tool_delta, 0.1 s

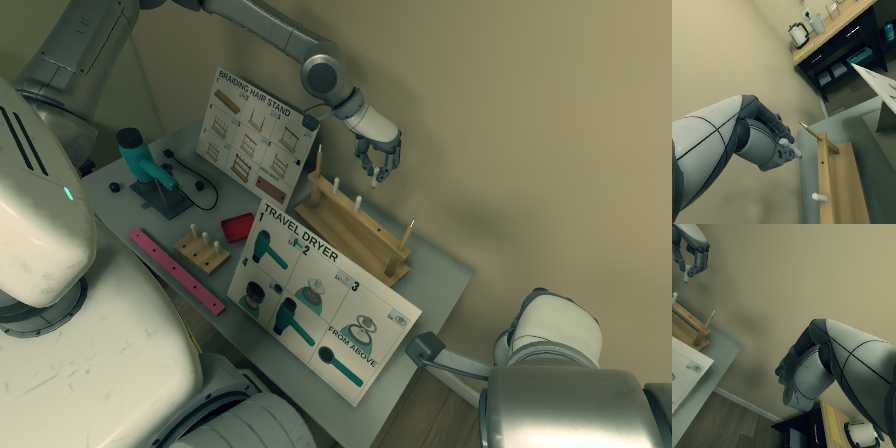R 248 380 135, 22 97 11, 63 -23 74, 0, tips 23 48 87, 19 51 134, 6 47 80, -10 43 71. L 141 500 543, 17 98 7, -93 13 35, 2, tips 17 -41 134, 26 -62 136, 7 -55 134, -11 -47 60. Base. Camera 861, 9 78 62, 99 -11 0

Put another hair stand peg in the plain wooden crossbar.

R500500500500500500500t500500500i500500500m500500500r500500500 L494475551493506489498t499491497i498509497m500500500r500501500 B500500500
